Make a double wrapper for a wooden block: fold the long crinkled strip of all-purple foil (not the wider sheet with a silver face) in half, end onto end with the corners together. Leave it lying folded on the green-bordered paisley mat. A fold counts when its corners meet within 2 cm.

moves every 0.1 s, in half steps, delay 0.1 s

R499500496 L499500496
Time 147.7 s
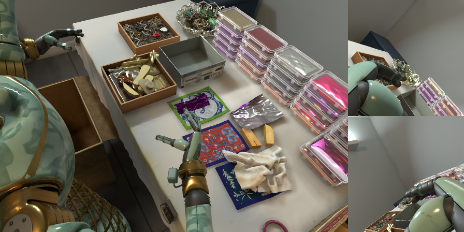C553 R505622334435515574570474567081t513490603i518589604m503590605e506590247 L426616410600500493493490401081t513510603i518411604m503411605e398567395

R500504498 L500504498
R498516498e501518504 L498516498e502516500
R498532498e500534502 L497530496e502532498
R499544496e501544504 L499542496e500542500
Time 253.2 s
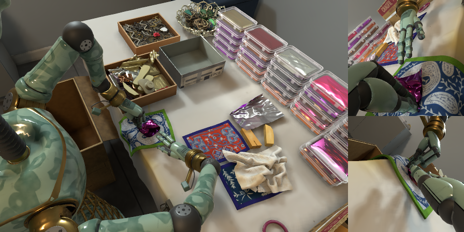C553 R509686347483594529437467570025t547587562i522620582m504629586e509628279 L477678371515598486404517521000t511464605i514456606m506463554e444587373

R491516524 L498506500501500510500
R485510520
R483506521
R483504519 L498504500500500502500
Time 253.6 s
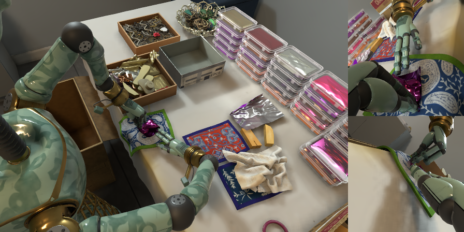C553 R507689352482594530436466569025t547587562i522620582m504629586e507631284 L477678371511599487403513521000t511464605i514456606m506463554e444587371

R484504517
R484502517
R484500517
R486500514
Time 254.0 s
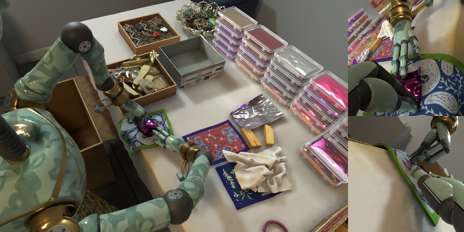C553 R504689356482594530436466569025t547587562i522620582m504629586e506632287 L477678371510599487403513521000t511464605i514456606m506463554e444587371

R488500512
R489500510
R491500507
hold
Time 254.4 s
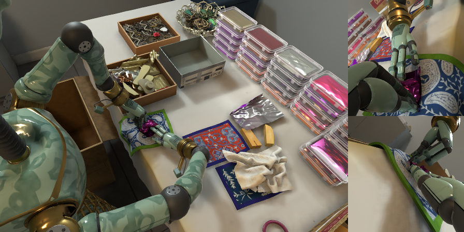C553 R502689359482594530436466569025t547587562i522620582m504629586e505632289 L477678371510599487403513521000t511464605i514456606m506463554e444587371

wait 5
R496500499
hold
hold
R495498497
R493498495
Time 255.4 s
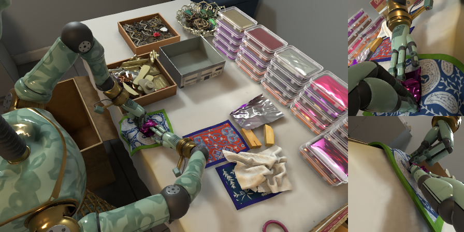C553 R502689359482594530436466569025t547587562i522620582m504629586e505632288 L477678371510599487403513521000t511464605i514456606m506463554e444587371

R491498495
R491498493
R493498491
R492498489
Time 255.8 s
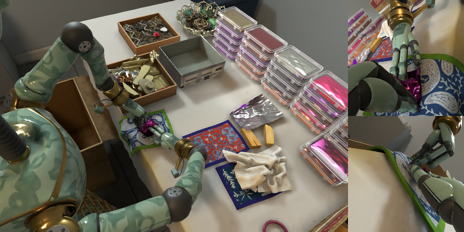C553 R500689358482594530436466569025t547587562i522620582m504629586e506631287 L477678371510599487403513521000t511464605i514456606m506463554e444587371

R492498489
R493498491
R495498493
R497498494
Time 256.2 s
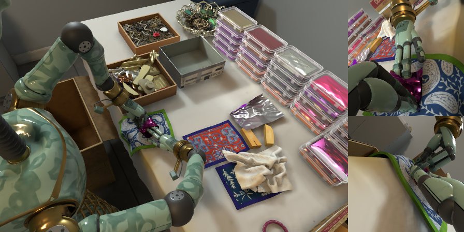C553 R499689356482594530436466569025t547587562i522620582m504629586e507630284 L477678371510599487403513521000t511464605i514456606m506463554e444587371

hold
hold
R495500497
R495500495
R495498493
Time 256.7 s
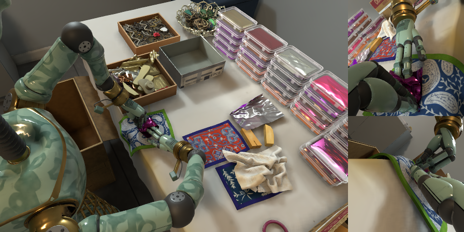C553 R499689355482594530436466569025t547587562i522620582m504629586e507629284 L477678371510599487403513521000t511464605i514456606m506463554e444587371

R493498491
R492498489
R494498489
R495498491
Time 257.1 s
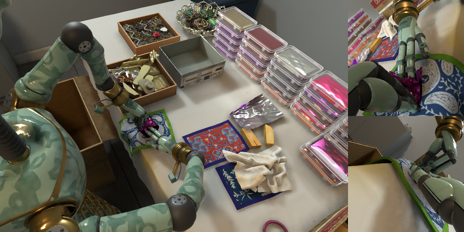C553 R498688353482594530436466569025t547587562i522620582m504629586e508628281 L477678371510599487403513521000t511464605i514456606m506463554e444587371

R497498494
hold
R498500498
hold
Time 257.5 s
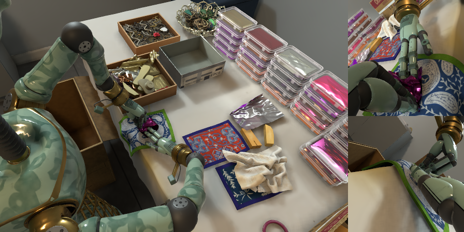C553 R498688352482594530436466569025t547587562i522620582m504629586e508628281 L477678371510599487403513521000t511464605i514456606m506463554e444587371

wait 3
R496498499
R493498497
R491498493
R491498491
R493498491
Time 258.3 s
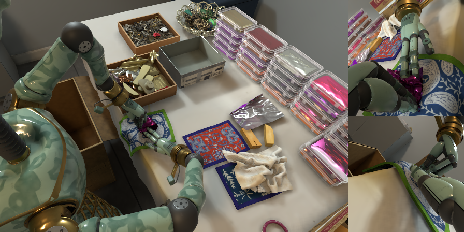C553 R497688352482594530436466569025t547587562i522620582m504629586e509627279 L477678371510599487403513521000t511464605i514456606m506463554e444587371

R493498491
R495498491
R495498493
hold
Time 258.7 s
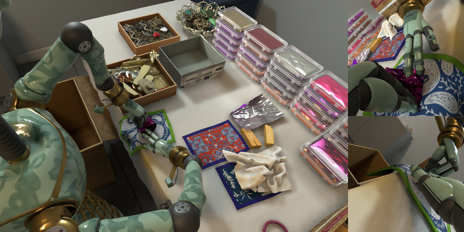C553 R496687350482594530436466569025t547587562i522620582m504629586e509626277 L477678371510599487403513521000t511464605i514456606m506463554e444587371

hold
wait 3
R500500500
hold
R498500500
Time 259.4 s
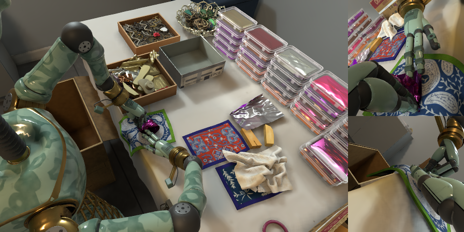C553 R496687350482594530436466569025t547587562i522620582m504629586e509627277 L477678371510599487403513521000t511464605i514456606m506463554e444587371

hold
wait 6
R499500496
R501498492
R504498485
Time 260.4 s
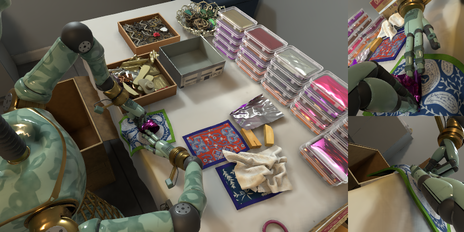C553 R496687349482594530436466569025t547587562i522620582m504629586e509626277 L477678371510599487403513521000t511464605i514456606m506463554e444587371

R505496481
R503490481499498504500
R500484488495496507500
R498482498491496507500 L496506501
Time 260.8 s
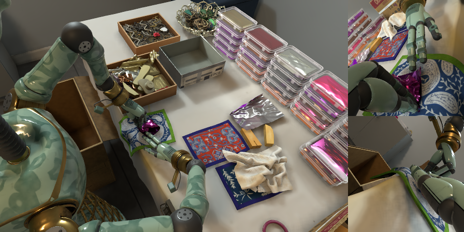C553 R497685345479594528436465569025t547587562i522620582m504629586e510625274 L477678371510599487403513521000t511464605i514456606m506463554e444587371

R493482507491496509500
R492486511493496507500
R492492511495498505500
R493496509
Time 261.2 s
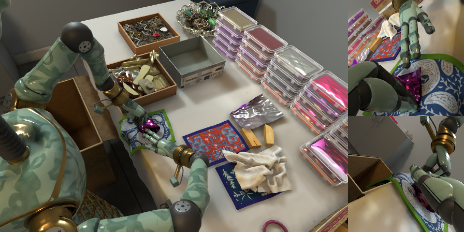C553 R496682347474594522436466569025t547587562i522620582m504629586e509623278 L477678371510599487403513521000t511464605i514456606m506463554e445587371

hold
hold
hold
R500504502498500500500
R501508506498498502500
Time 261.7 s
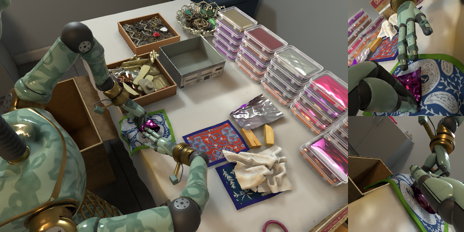C553 R496682348473594522437466569025t547587562i522620582m504629586e509624279 L477678371510599487403513521000t511464605i514456606m506463554e445587371

R503512510
R503516510498500500500
R501516506498500500500
R498516500
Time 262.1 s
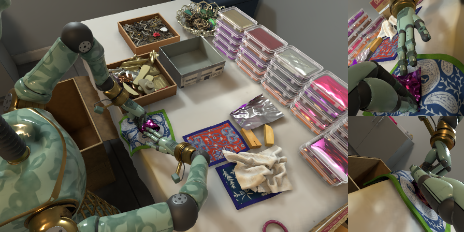C553 R497685349472594520436466569025t547587562i522620582m504629586e508627283 L477678371510599487403513521000t511464605i514456606m506463554e444587371

R498516498
R498514498
R498512498
R497510496
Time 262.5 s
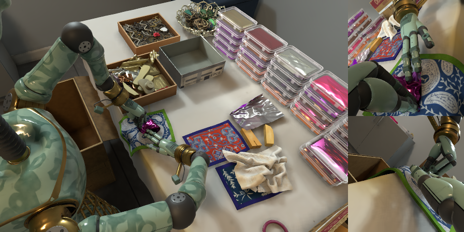C553 R497688349472594520436466569025t547587562i522620582m504629586e507629283 L477678371510599487403513521000t511464605i514456606m506463554e444587371

R497510496
R497508494
R495504493
R495500491
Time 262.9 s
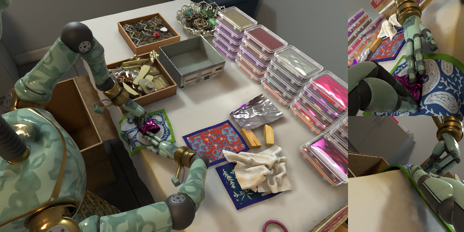C553 R497690348472594520436466569025t547587562i522620582m504629586e507630283 L477678371510599487403513521000t511464605i514456606m506463554e444587371

R495498491
R495500491
R495500491
hold
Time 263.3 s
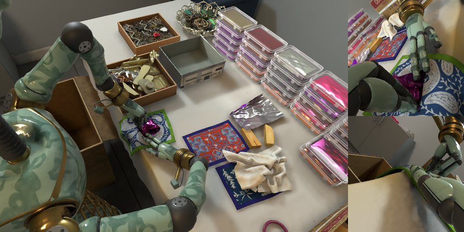C553 R496690346472594520436466569025t547587562i522620582m504629585e508629280 L477678371510599487403513521000t511464605i514456606m506463554e444587371

R497500496
hold
hold
hold
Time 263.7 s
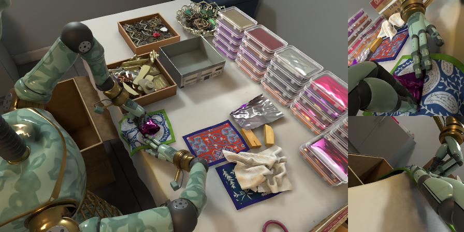C553 R496690346472594520436466569025t547587562i522620582m504629586e508629280 L477678371510599487403513521000t511464605i514456606m506463554e445587371

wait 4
R498496500
R498490502
R501486504
R501486506
R502488512
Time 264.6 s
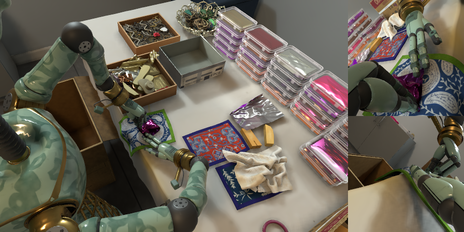C553 R497688346472594520436466569025t547587562i522620582m504629586e508628281 L477678371510599487403513521000t511464605i514456606m506463554e445587371

R500490516498498502500
R498496514
R498502510498500502500
R499506506498500502500
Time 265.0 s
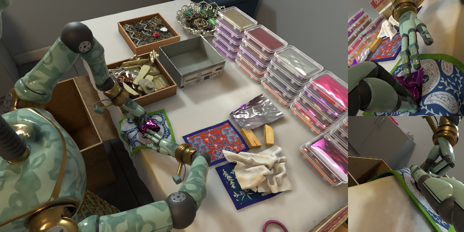C553 R497687349470594519436466569025t547587562i522620582m504629586e507628284 L477678371510599487403513521000t511464605i514456606m506463554e444587371

R499508504
R498508500498500500500
R498508498
R497508496500500500500
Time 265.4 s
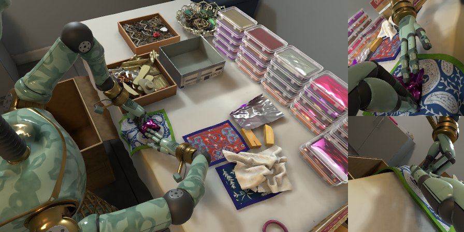C553 R497688350469594518436466569025t547587562i522620582m504629586e506630286 L477678371510599487403513521000t511464605i514456606m506463554e444587371

R497508496
R497508496
R498508498
R498506498
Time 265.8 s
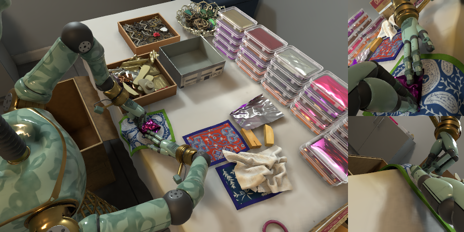C553 R497690350469593518437466569025t547587562i522620582m504629585e506632286 L477678371510599487403513521000t511464605i514456606m506463554e444587371

R498504498
hold
hold
R496502499m500498503
R495502497498500500500
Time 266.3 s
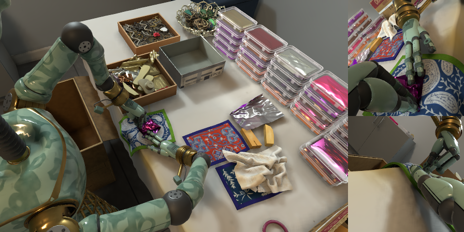C553 R497691350469593518437465569026t547587562i522620581m504630584e506632286 L477678371510599487403513521000t511464605i514456606m506463554e445587371

R497500494496498503500m499497503
R497500492496498503500m500496504
R495500493496498503500
R495500493
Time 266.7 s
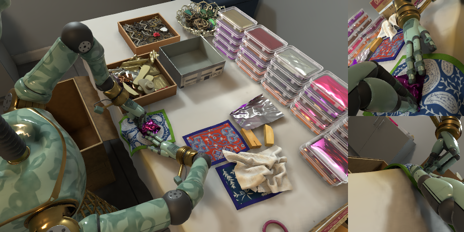C553 R497691348467593517437465569026t547587562i522620581m503630584e506632286 L477678371510599487403513521000t511463605i514456606m506463554e445587371

R497502494496498501500m501496504
R497502494
hold
Rm501495506
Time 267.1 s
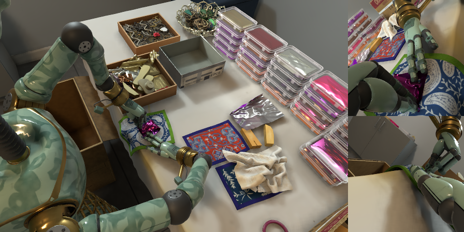C553 R497691347466593515436466569026t547587562i522620581m503630583e506632286 L477678371510599487403513521000t510463605i514455606m506463554e445587371

hold
Rm501494506
Rm501494507
R497502496
R497502494498500500500m501494507
R499502494
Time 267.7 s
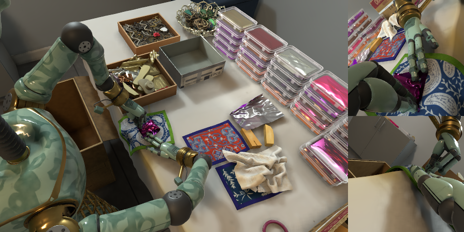C553 R497691347465593515437465569026t547587562i522620581m503630584e506632286 L477678371510599487403513521000t510463605i514455606m506463554e445587371

R499502492498498500500m501493507
R499502492
R499502492m501493508
R499502492
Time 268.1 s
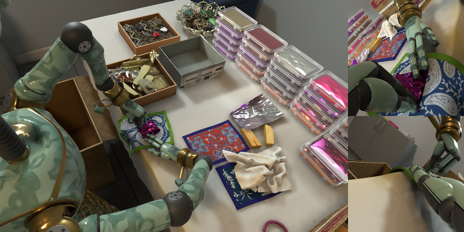C553 R497691346464592514437465569025t547587562i522620581m504630584e506632285 L477678371510599487403513521000t510463605i514455606m506463554e445587371

R499502492498500500500
Rm501492508
hold
R498502498
Rm500492508
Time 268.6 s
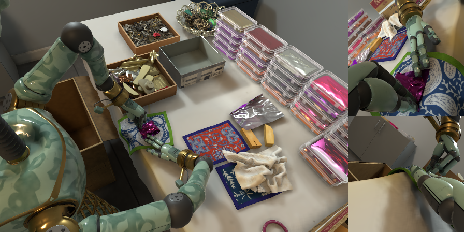C553 R497690345464592514437465569025t547587562i522620581m504629585e507632284 L477678371510599487403513522000t510463605i514455606m506463554e445587371

hold
hold
hold
hold
hold
Rm500492508
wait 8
Rm500491508
hold
hold
L496504499
L496502499
L498500498
Lt503489497
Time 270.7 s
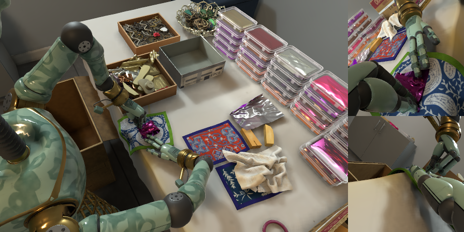C553 R497690345464592514437464569025t547587562i522620581m504628585e507632284 L477678371510599487403513521000t510464605i514455606m506463554e444586371

Rm500492509 L496500499t503494498i501508497m500500502
Lt503504499i500498499m500502503
Lt503510499i499492499m500500505
Lt503511499i499491499m500500505
Rm499492508 Lt502511499i499492500m500500502
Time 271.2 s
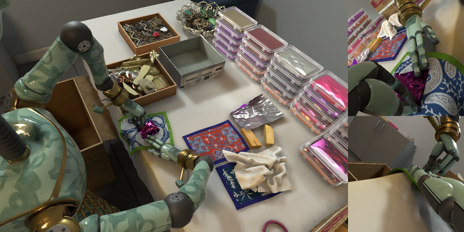C553 R497690345464592514437464569025t547587562i522620581m504629586e507632284 L477678371510599487403512521000t512469604i514451605m506464558e444586371

Lt500508499i499496500m500500502
L500500498t500506500m500500502
Lt500501501
Lt500498501i500500501
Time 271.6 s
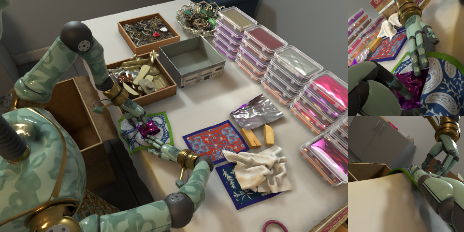C553 R497690345464592515437464569025t547587562i522620581m504629586e507632284 L477677371510599487403512521010t513478604i513446605m506464562e444586371

hold
Lt499497500i500501500
Rm499493507
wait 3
Rm498493507
L500500500
hold
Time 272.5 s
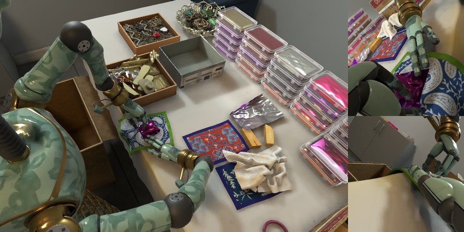C553 R497690345464592514437464569025t547587562i522620581m504629586e507632284 L477677371510599487403512521007t513475604i513447605m506463562e444586371

hold
Rm499493506
Lt500501500
hold
L498498498
L498494498
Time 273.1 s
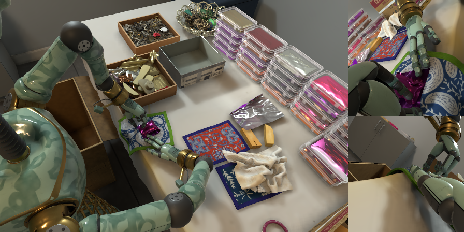C553 R497690345464592514437464569025t547587562i522620581m504628585e507632284 L477677372510599487403512521007t513475604i513447605m506463562e444586371

L500488498
Rm498493507 L500482498
L504480499498506500500
L508480501498512502500
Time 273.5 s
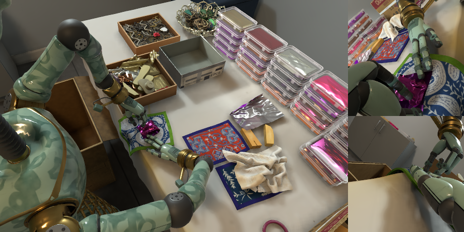C553 R497690345464592514437464569025t547587562i522620581m504628585e507632284 L477674372509599487403512522008t512475604i513447605m506463562e442583370

Rm499494507 L513482504499520504500
L517484506497526507500
L519486505497530509500
L521488505497532509500
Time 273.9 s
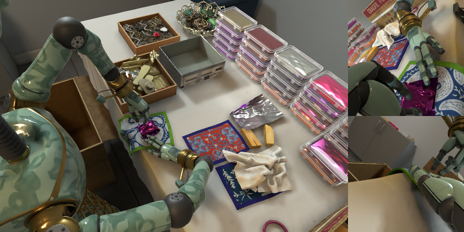C553 R497690345464592514437464569025t547587562i522620581m504629585e507632284 L480670373503599483408509538008t512475604i513447605m506463562e443584369

L521490507497532509500
L524494509497532509500
Rm498493507 L526498508497532509500
L527500506497530509500
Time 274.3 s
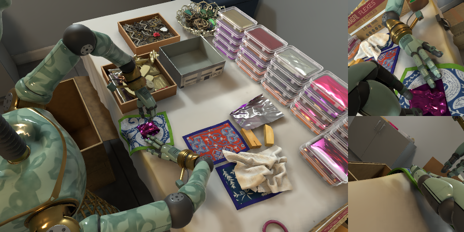C553 R497690345464592514437464569025t547587562i522620581m504629586e507632284 L486668375491598482420504559008t512475604i513447605m506463562e448590370

L527500506497530507500
Rm498493507 L525500506497530505500
L521500505499524504500
L512500502501516504500
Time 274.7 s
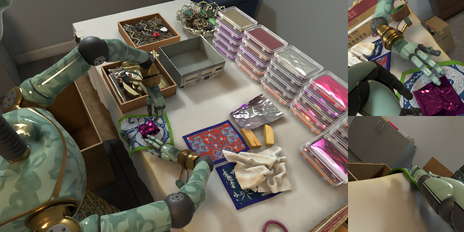C553 R497690345464592514437464569025t547587562i522620581m504629586e507632284 L491668376482597483435501576008t512475604i513447605m506463562e453600372

L506500501
hold
hold
hold
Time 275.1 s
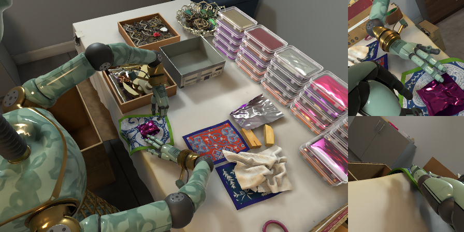C553 R497690345464592514437464569025t547587562i522620581m504629586e507632284 L493669377480597484439500579008t512475604i513447605m506463562e454601372

hold
hold
L495500497
Rm498494507
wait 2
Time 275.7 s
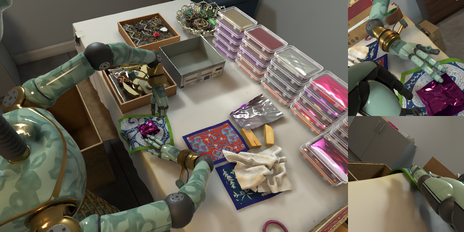C553 R497690345464592514437464569025t547587562i522620581m504629586e507632284 L493669377480597484439500579008t512475604i513447605m506463562e454601372

hold
R496500499m498495506 L499504494500504498500
R496496499 L500510488502506498500
R498490498m499496504 L502516484503508495500
